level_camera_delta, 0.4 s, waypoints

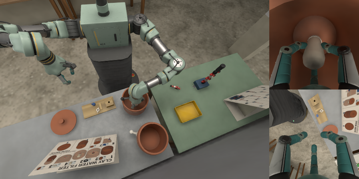R -336 588 314, 5 100 0, -62 3 -79, 44, tips 0 -30 147, 26 15 147, -26 15 147. L 29 908 279, 0 100 3, -62 -2 78, 44, tips 0 30 146, 26 -15 146, -27 -15 145. Base. Camera 1008, 2 92 39, 100 -3 0

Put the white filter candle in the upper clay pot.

R501500500501499500501t500500500i500500500m500500500 L536499459498500499486t500467483i461523472m538523473 B500500501
